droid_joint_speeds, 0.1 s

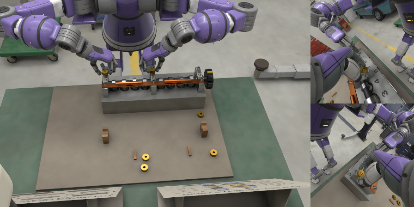R joints 126 60 -90 125 123 -66 -43, 353 -105 154, 1 -1 -100, -23 97 -1, 25, tips 15 28 124, 24 68 125, 6 68 125, -10 40 63. L joints 121 58 -83 127 116 -65 -31, 355 84 154, 1 1 -100, 14 99 1, 19, tips 16 -31 124, 24 -66 125, 6 -63 125, -10 -40 63. Torso joints 428. Base. Camera 1259 5 1001, -65 7 -76, 9 100 1

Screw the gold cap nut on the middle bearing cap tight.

[-0.22, -0.79, 0.23, -0.66, 0.35, -1.21, -1.59, 0.72, 0.000, 0.000, 0.000, -0.010, -0.002, 0.000, 0.000, 0.000, 0.000, 0.000, 0.000, 0.000, -0.22, -0.67, 0.21, -0.70, 0.51, -1.15, -1.77, 0.96, 0.000, 0.000, 0.000, -0.002, 0.016, 0.009, 0.001, 0.014, 0.001, 0.000, 0.000, -0.013, 0.000, 0.000, 0.000, 0.00]
